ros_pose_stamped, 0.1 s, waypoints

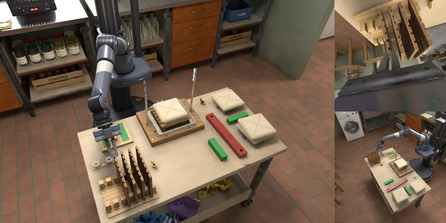R 803 -264 178, 70 0 -71, 0 100 0, 10. Base. Camera 1467 -333 1055, -64 31 -70, 42 91 1
pose: {position: {x: 0.8029, y: -0.2637, z: 0.1777}, orientation: {x: -0.001, y: 0.925, z: 0.000, w: 0.381}}
gripper: {position: 0.0095}
base: {forward: 0.0000, left: 0.0000, turn_left: 0.000}

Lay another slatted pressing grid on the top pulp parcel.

pose: {position: {x: 0.7983, y: -0.2616, z: 0.1877}, orientation: {x: -0.001, y: 0.924, z: 0.000, w: 0.382}}
gripper: {position: 0.0003}
base: {forward: 0.0002, left: 0.0001, turn_left: 0.000}
